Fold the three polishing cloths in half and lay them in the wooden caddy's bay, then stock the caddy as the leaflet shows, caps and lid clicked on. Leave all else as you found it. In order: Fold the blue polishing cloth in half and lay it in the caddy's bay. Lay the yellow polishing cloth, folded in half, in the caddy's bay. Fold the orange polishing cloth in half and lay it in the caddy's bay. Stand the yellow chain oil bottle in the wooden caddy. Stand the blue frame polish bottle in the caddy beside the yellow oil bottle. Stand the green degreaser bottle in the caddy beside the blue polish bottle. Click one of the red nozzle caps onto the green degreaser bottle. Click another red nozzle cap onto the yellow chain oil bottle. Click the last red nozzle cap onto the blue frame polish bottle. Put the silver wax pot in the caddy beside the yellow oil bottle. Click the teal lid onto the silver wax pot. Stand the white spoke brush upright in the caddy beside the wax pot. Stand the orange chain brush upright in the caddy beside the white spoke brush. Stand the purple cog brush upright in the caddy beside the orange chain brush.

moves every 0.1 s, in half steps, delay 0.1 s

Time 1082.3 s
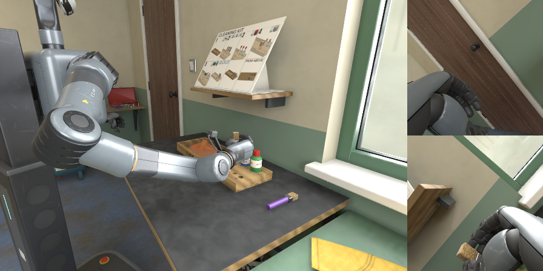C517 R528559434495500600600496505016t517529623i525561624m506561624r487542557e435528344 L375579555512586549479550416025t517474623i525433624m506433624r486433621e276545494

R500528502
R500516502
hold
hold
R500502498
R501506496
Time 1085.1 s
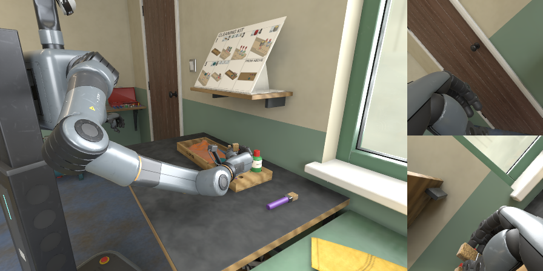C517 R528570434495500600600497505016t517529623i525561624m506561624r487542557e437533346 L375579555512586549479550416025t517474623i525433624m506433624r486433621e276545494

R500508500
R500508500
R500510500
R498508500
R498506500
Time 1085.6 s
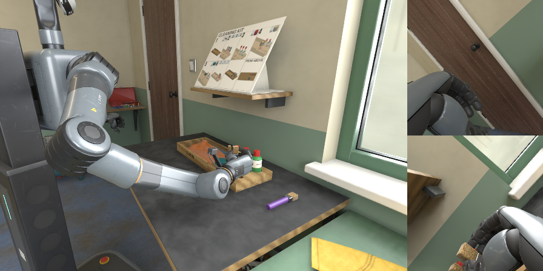C517 R528572434495500600600497505016t517529623i525561624m506561624r487542557e438534347 L375579555512586549479550416025t517474623i525433624m506433624r486433621e276545494

R500506500
R500506500
R500504500
R500504500
R500504500
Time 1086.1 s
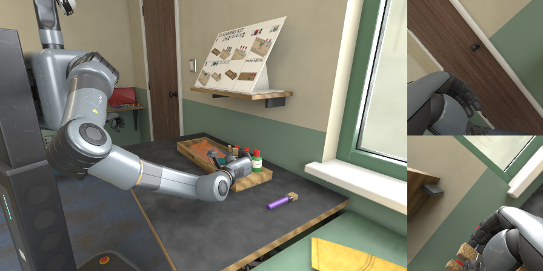C517 R528574434495500600600497505016t517529623i525561624m506561624r487542557e438535347 L375579555512586549479550416025t517474623i525433624m506433624r486433621e276545494

hold
R500500500
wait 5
Rt501518495i499492498m500491497r500501499
Rt500508498i500496499m500496498r500501500
Rt500499500i500500499m500500499r500499500
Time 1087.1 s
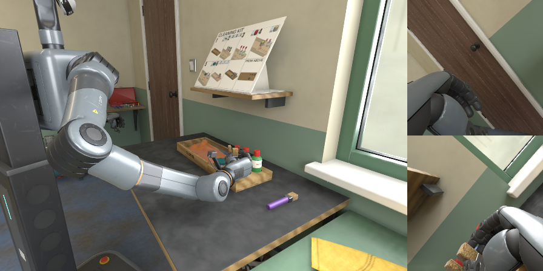C517 R528574434495500600600497505016t517529623i525561624m506561625r486542557e438535347 L375579555512586549479550416025t517474623i525433624m506433624r486433621e276545494

Ri500501500m500501500r500499501
Rt500499500i500502500m500502500
Rt500498500i500502500m500502500
Rt500496500i500504500m500504500
Rt500491500i501509500m500511500r500499504
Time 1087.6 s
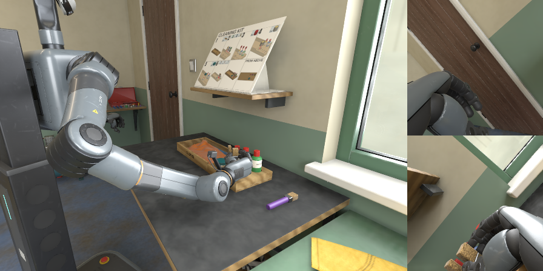C517 R528574434495500600600497505021t517526623i525564624m506563625r487542557e438535347 L375579555512586549479550416025t517474623i525433624m506433624r486433621e276545494

Rt500494500i501509500r500499505
Rt500497500r500499506
Rm500502500r500499505
Rr500500504
hold
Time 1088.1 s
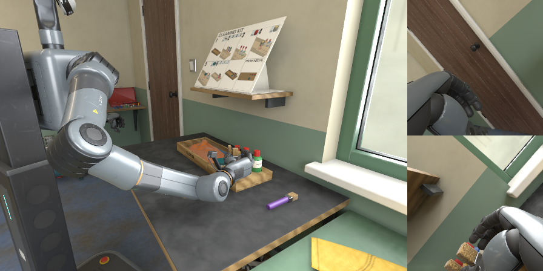C517 R528574434495500600600497505038t517519623i526573624m506574625r487540564e438535347 L375579555512586549479550416025t517474623i525433624m506433624r486433621e276545494

hold
R500498490r500500501
R502496480
R503496478
R501496478
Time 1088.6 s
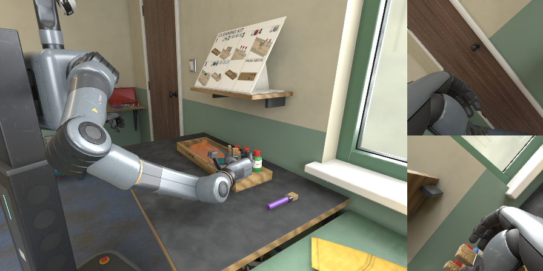C517 R528574432495500600600497505038t517519623i526574624m506574625r487541567e438534347 L375579556512586549479550416025t517474623i525433624m506433624r486433621e276545494

R501496478
R500496480
R500498488
hold
hold
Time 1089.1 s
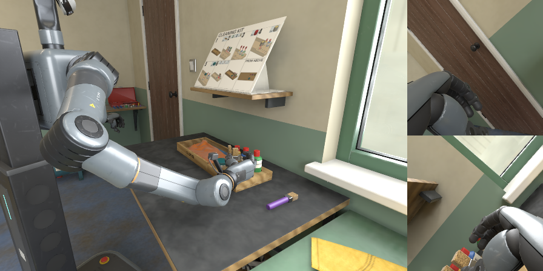C517 R528573426495500600600497505038t517519623i526574624m506574625r487541567e438531345 L375579555512586549479550416025t517474623i525433624m506433624r486433621e276545494

R500500500
R501498496498500502500t500497500i500503500m500503500
R509494486487508501500
R517490477477516503500
R518488471474518505500
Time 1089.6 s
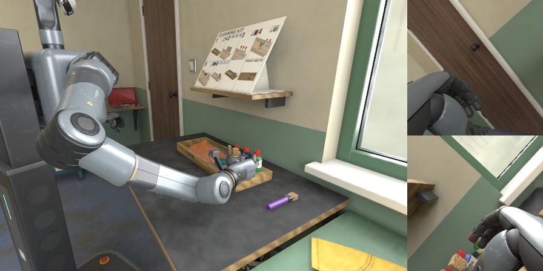C517 R530572424499507600600498501043t517517623i526576624m506576625r487541567e437529344 L375579555512586549479550416025t517474623i525433624m506433624r486433621e276545494

R520486472473518503500
R522486472473518503500
R520488472473520504500
R521492476472520506500
R523494480474518507500
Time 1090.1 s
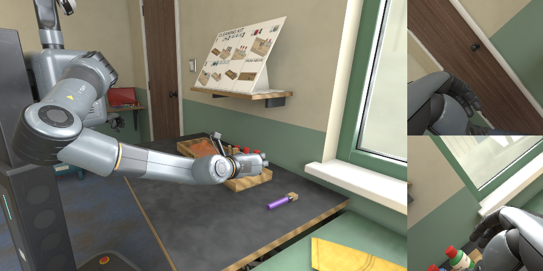C517 R536570416515532593599501484044t517517623i526576624m506577625r487541567e428526342 L375579555512586549479550416025t517474623i525433624m506433624r486433621e276545494

R524498483476518509500
R525504487477518514500
R524506491477518514500
R524506493475518513500
R524508491475520513500
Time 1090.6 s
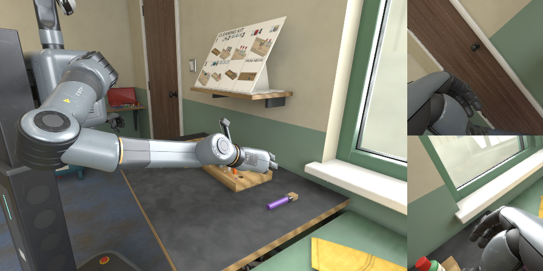C517 R543571412525555580594506466044t517517623i526576624m506577625r487541567e427528343 L375579555512586549479550416025t517474623i525433624m506433624r486433621e276545494

R526506491477518514500
R526506491477518514500
R526508491474518515500e548490506
R526508493474518515500e552482505
R526508493475518513500
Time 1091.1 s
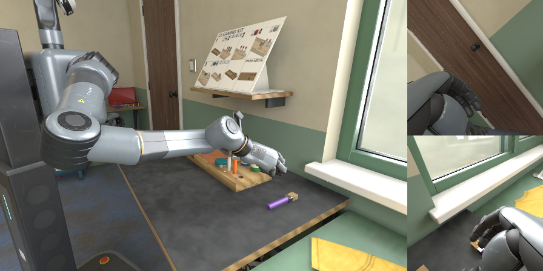C517 R550574408528575560586508449044t517517623i526576624m506577625r487541567e436529344 L375579555512586549479550416025t517474623i525433624m506433624r486433621e276545494

R526508491475518513500
R526510491477518514500
R526510493477518514500
R527510496474518515500
R527516497476518517500e569476531
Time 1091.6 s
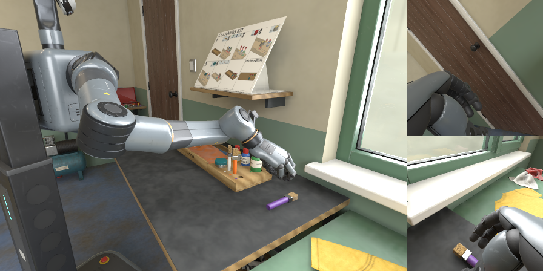C517 R557577405526589536574506433044t517517623i526576624m506577625r487541567e452526348 L375579555512586549479550416025t517474623i525433624m506433624r486433621e276545494

R527522499479516520500
R526526501481514523500
R526528503483514523500
R525530505483516523500
R525530505481516525500
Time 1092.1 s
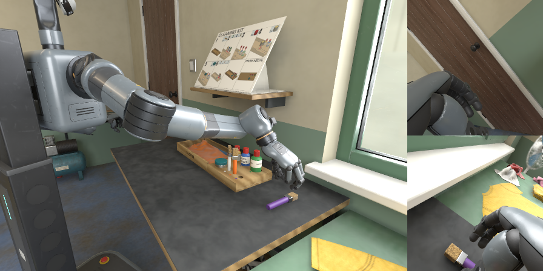C517 R564584404511598516562506422044t517517623i526576624m506577625r487541567e470521359 L375579555512586549479550416025t517474623i525433624m506433624r486433621e276546494

R528528504481514525500
R526526503483514521500
R515516505491508512500
R504504503497502504500
hold
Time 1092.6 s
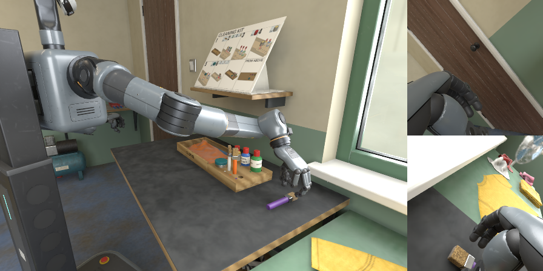C517 R570590405494600503551506414044t517517623i526576624m506577625r487541567e483524376 L375579556512587549479550416025t517474623i525433624m506433624r486433621e276546494

hold
R500510502t500502500i500498500m500498500
R501522504t500506500r500500499
R502526502t500502500r500499500
R500524500t500505499i500498500m500497499r500500499
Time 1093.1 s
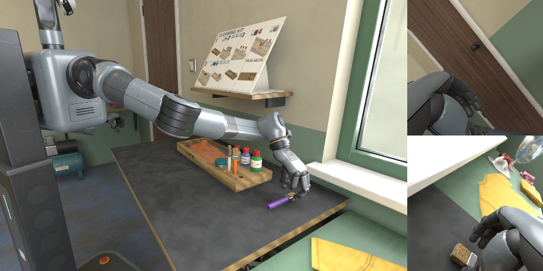C517 R569593405494600503551505414039t517520623i526575624m506575625r487540566e483525376 L375579556512586549479550416025t517474623i525433624m506433624r486433621e276546494

R500514502t500498500i500500501m500499500r500500501
Rm500501500e502494500
Ri500501500
Rm500501500
hold
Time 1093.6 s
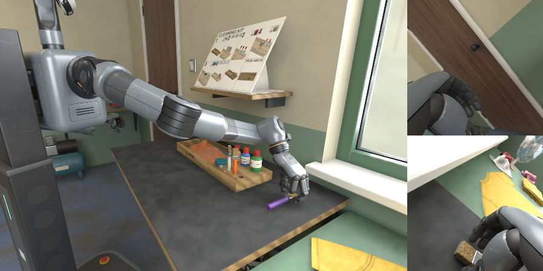C517 R569596405494600503552505414040t517519623i526575625m506575624r487540567e483526377 L375579556512586549479550416025t517474623i525433624m506433624r486433621e276546494

R500502498
R500506498
R500506500
R500506500
hold
R498504500
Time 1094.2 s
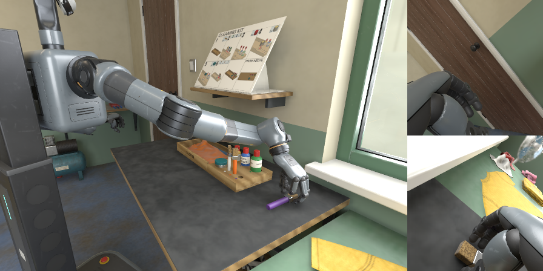C517 R569597405494600503552505414040t517519623i526575625m506575624r487540567e483527378 L375579556512586549479550416025t517474623i525433624m506433624r486433621e276546494

R500504500
R500504500
R500502500
R500500500
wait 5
Rt500502500i500498500m500498500
Rt500505500i500495500m500495500
hold
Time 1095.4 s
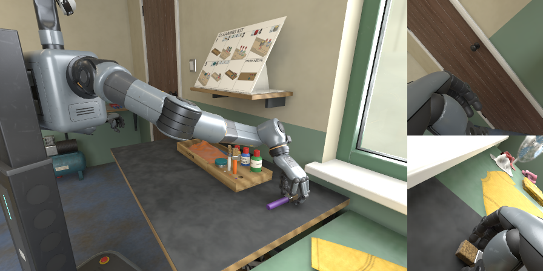C517 R570598405494600503552505414039t517519623i526575625m506575624r487540567e483527378 L375579555512586549479550416025t517474623i525433624m506433624r486433621e276546494

Rt500504500i500495500m500495500
Rt500503500i500495500m500495500
Rt500503500i500495500m500495500
R498498500t500503500i500495500m500495500
Rt500503500i500495500m500495500
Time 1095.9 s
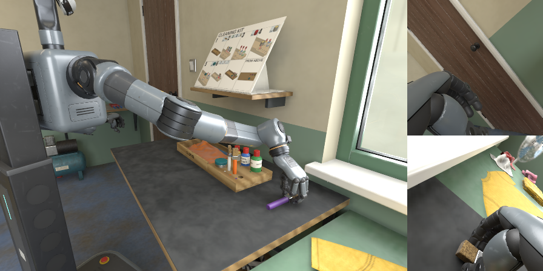C517 R570598405494600503552505414025t517525623i525567625m506567624r487540567e483527378 L375579555512586549479550416025t517474623i525433624m506433624r486433621e276546494

R500500500t500499500i500495500m500495500
Rt500503499i500499499m500499499r500500499
Rt501512497i500496498m500497498r500500497
Rt502520495i499493498m500494497
Rt502521494i499491497m500491496r500500497
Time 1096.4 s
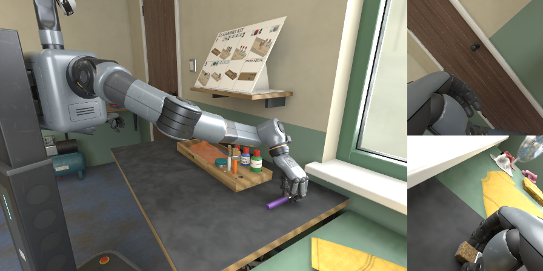C517 R569598405494600503552505414021t517526623i525563624m506563624r487540566e483527378 L375579556512586549479550416025t517474623i525433624m506433624r486433621e276546494

Ri499489497m500490496r500500497
Rr500500497
Rr500500497
Rr500500497
hold
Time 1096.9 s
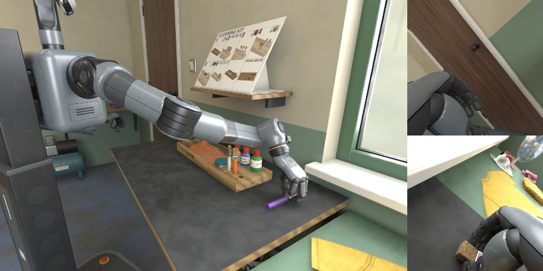C517 R569598405494600503552505414019t517528623i525563625m506563624r487540561e483527378 L375579555512586549479550416025t517474623i525433624m506433624r486433621e276546494

Rr500501497
hold
R500496500
R500494500r500501499
R500490500
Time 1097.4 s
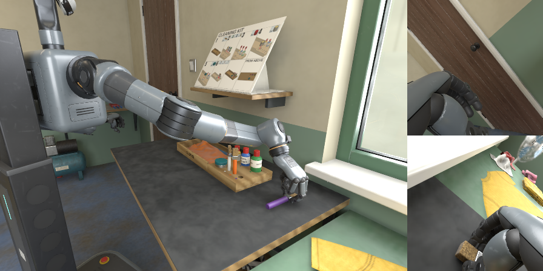C517 R569597405494600503552505414019t517528623i525563625m506563624r487541557e483527378 L375579555512586549479550416025t517474623i525433624m506433624r486433621e276546494

R500484500
R498478498500498498500
R498476498501498496500
R498476500503498496500
R498476500503498496500
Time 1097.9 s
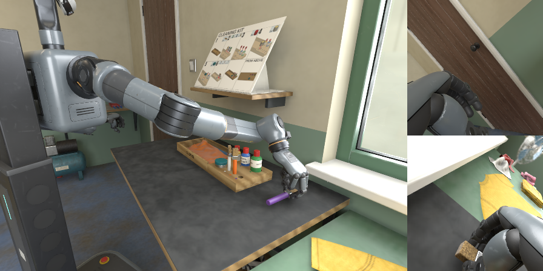C517 R569593405496600503552505415019t517528623i525563625m506563624r487542557e483525375 L375579556512586549479550416025t517474623i525433624m506433624r486433621e276546494

R498484498500498498500
hold
hold
R490486500508494491500
R480470498514488481500
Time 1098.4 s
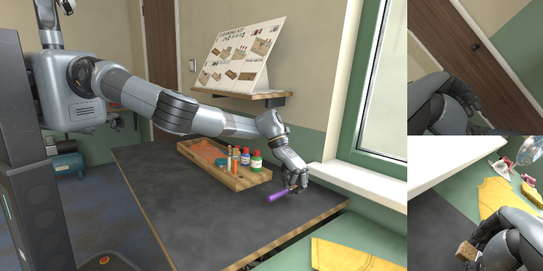C517 R569590404497600504554505416019t517528623i525563625m506563624r487542557e482523373 L375579555512586549479550416025t517474623i525433624m506433624r486433621e276546494

R475464495517486477500
R474464497519486477500
R476466499519486479500
R478468499517486479500e441500449
R478470499519486479500e442504455
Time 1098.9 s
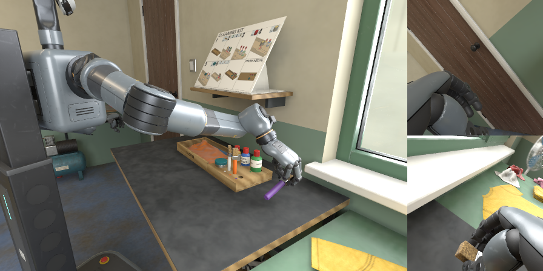C517 R563581405516597520565505424019t517528623i525563625m506563624r487542557e469518357 L375579555512586549479550416025t517474623i525433624m506433624r486433621e276546494

R478472499520484482500
R477478501522484484500
R478482506521484486500
R480484506523484486500e442532482
R480484506523482486500e437542487
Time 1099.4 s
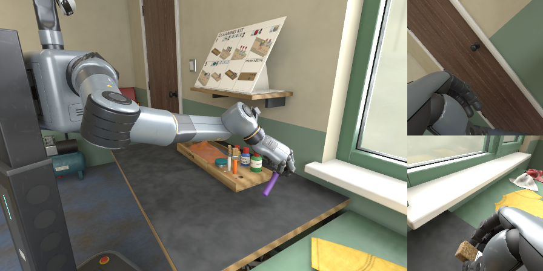C517 R558574406527587541576506436019t517528623i525563625m506563624r487542557e453521347 L375579555512586549479550416025t517474623i525433624m506433624r486433621e276546494

R478484506523482486500
R478484508523482486500
R480484508523482486500e450526496
R480486506523484486500e451530500
R480484506523484486500e458516497
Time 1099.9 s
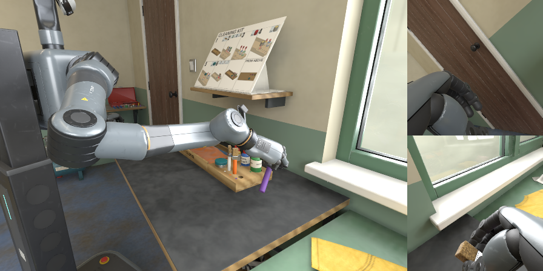C517 R552569409528572563587508452019t517528623i525563625m506563624r487542557e438530345 L375579555512586549479550416025t517474623i525433624m506433624r486433621e276546494

R478484508523482486500
R480484506523482486500
R480486506523482488500
R482486507523484488500
R482486508525484487500
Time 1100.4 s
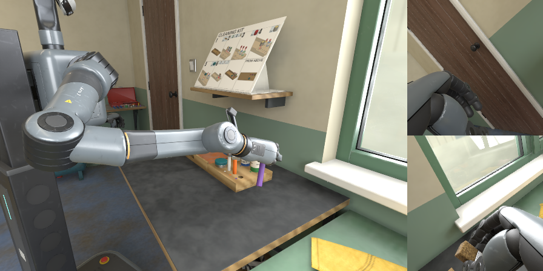C517 R546564412524553581595505468019t517528623i525563625m506563624r487542557e429528343 L375579555512586549479550416025t517474623i525433624m506433624r486433621e276546494

R480488510525482489500
R479490514524482491500
R479496520524482493500e527464496
R479502524526482495500e524490503
R476502528525480497500e525500505
